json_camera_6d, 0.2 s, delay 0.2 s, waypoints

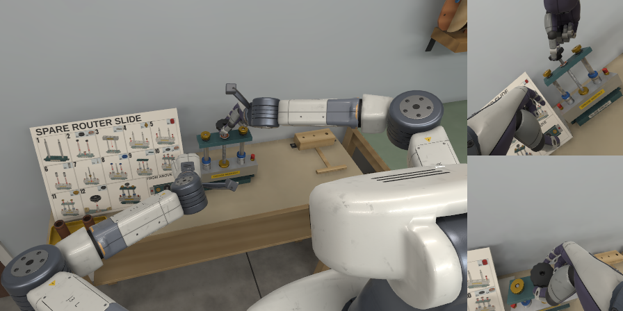R -24 -94 1013, -61 45 65, 25 -67 70, 31, tips 15 14 124, 15 77 125, 7 45 62, -10 43 56, -22 41 51. L -119 58 972, -10 35 93, 14 93 -34, 46, tips 15 -5 125, 15 -88 125, 6 -43 74, -10 -40 66, -21 -39 59. Base. Camera 890, 4 -72 -70
{"right": {"position": [-0.024, -0.094, 1.013], "rotation": [-0.751, -0.592, -0.293, 0.252, -0.667, 0.701], "gripper": 0.031, "thumb": [0.015, 0.014, 0.124], "index": [0.015, 0.077, 0.125], "middle": [0.007, 0.045, 0.062], "ring": [-0.010, 0.043, 0.056], "little": [-0.022, 0.041, 0.051]}, "left": {"position": [-0.119, 0.058, 0.972], "rotation": [0.985, -0.092, 0.144, 0.136, 0.932, -0.336], "gripper": 0.046, "thumb": [0.015, -0.005, 0.125], "index": [0.015, -0.088, 0.125], "middle": [0.006, -0.043, 0.074], "ring": [-0.010, -0.040, 0.066], "little": [-0.021, -0.039, 0.059]}, "base": [0.000, 0.000, 0.000]}

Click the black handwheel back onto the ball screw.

{"right": {"position": [-0.023, -0.105, 1.002], "rotation": [-0.750, -0.593, -0.294, 0.250, -0.664, 0.704], "gripper": 0.053, "thumb": [0.015, 0.001, 0.124], "index": [0.015, 0.093, 0.125], "middle": [0.007, 0.043, 0.070], "ring": [-0.010, 0.041, 0.061], "little": [-0.021, 0.040, 0.056]}, "left": {"position": [-0.126, 0.059, 0.959], "rotation": [0.987, -0.086, 0.138, 0.128, 0.933, -0.337], "gripper": 0.045, "thumb": [0.015, -0.005, 0.124], "index": [0.015, -0.088, 0.125], "middle": [0.006, -0.044, 0.074], "ring": [-0.010, -0.040, 0.066], "little": [-0.021, -0.039, 0.059]}, "base": [0.000, 0.000, 0.000]}
